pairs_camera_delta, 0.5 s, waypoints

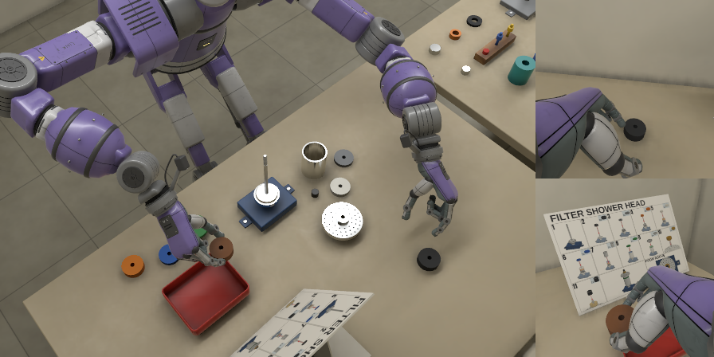R -97 140 1118, 65 36 67, 7 85 -53, 25, tips 15 18 124, 15 74 125, 6 44 67, -10 41 60. L 336 96 1215, -36 86 37, -81 -48 32, 35, tips 16 -12 125, 15 -81 125, 6 -43 74, -10 -40 66. Base. Camera 1142, -2 -54 -84

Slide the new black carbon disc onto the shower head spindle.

R: position x=-26 y=+70 z=+18 rotation rx=+0.1 ry=+13.9 rz=+21.8 grip=-15 thumb thumb_x=+0 thumb_y=+6 thumb_z=-1 index index_x=+0 index_y=-6 index_z=-1 middle middle_x=+0 middle_y=+0 middle_z=+0 ring ring_x=+0 ring_y=+0 ring_z=+0 | L: position x=+28 y=+40 z=-11 rotation rx=-0.1 ry=-5.1 rz=-8.6 thumb thumb_x=+0 thumb_y=+1 thumb_z=+0 index index_x=+0 index_y=+0 index_z=+0 middle middle_x=+0 middle_y=+0 middle_z=+0 ring ring_x=+0 ring_y=+0 ring_z=+0 | base forward=+0 left=+0 turn_left=+0.0
